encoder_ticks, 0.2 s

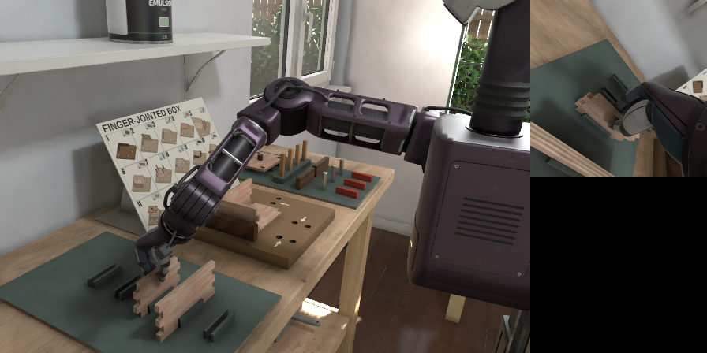R joints 99 2 -121 86 63 -70 101, 552 43 73, -2 -14 -99, 99 -14 0, 5, tips 13 30 104, 20 47 106, 5 47 105, -8 34 53, -18 33 48. Torso joints 709. Base. Camera 149 628 549, 30 -88 -37, -94 -34 5
3178,2072,666,3023,2763,1248,3193,5,13,30,104,20,47,106,5,47,105,-8,34,53,-18,33,48,709,0,0,2048

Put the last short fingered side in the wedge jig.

3190,2075,674,3027,2773,1241,3185,0,14,43,99,18,37,102,4,40,102,-8,34,51,-17,34,46,709,0,0,2048
